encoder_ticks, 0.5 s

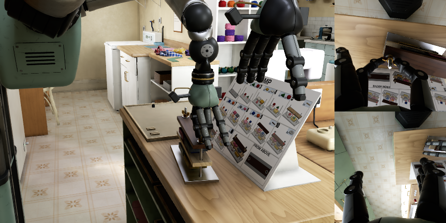R joints 150 56 -139 113 -83 29 46, 455 -371 343, 0 0 -100, 0 100 0, 126, tips 0 -75 145, 23 74 147, 0 74 147, -23 74 147. L joints 105 -6 -114 94 -64 13 101, 442 -90 142, 0 0 -100, -2 100 0, 20, tips 0 19 145, 23 -96 135, 0 -18 147, -23 -102 129. Torso joints 813. Base. Camera 96 -875 461, 29 91 -28, 95 -30 0
3751,2680,471,3335,1103,2377,2567,126,0,-75,145,23,74,147,0,74,147,-23,74,147,3246,1983,753,3121,1325,2195,3197,20,0,19,145,23,-96,135,0,-18,147,-23,-102,129,813,0,0,2048

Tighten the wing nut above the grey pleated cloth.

3751,2680,471,3334,1103,2377,2566,126,0,-75,145,23,74,147,0,74,147,-23,74,147,3261,1976,736,3122,1346,2207,3143,5,0,11,143,23,-100,132,0,-7,143,-23,-102,129,813,0,0,2048
